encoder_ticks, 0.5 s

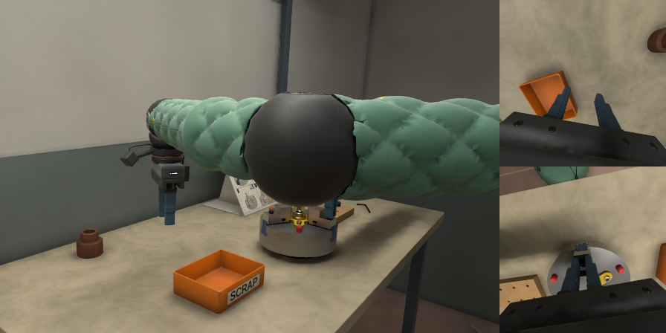R joints 78 21 -82 113 -100 97 86, 627 94 124, 0 0 -100, -6 100 0, 12. L joints 91 57 -93 89 90 -87 92, 850 451 151, 0 0 -100, 87 -50 0, 46. Torso joints 687. Base. Camera 208 1048 451, 57 -80 -21, -81 -59 5
2933,2291,1111,3328,911,3154,3028,12,3085,2700,984,3062,3070,1058,3094,46,687,0,0,2048

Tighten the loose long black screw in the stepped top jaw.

2901,2282,1147,3322,892,3187,3606,0,3085,2700,984,3063,3070,1058,3095,46,687,0,0,2048
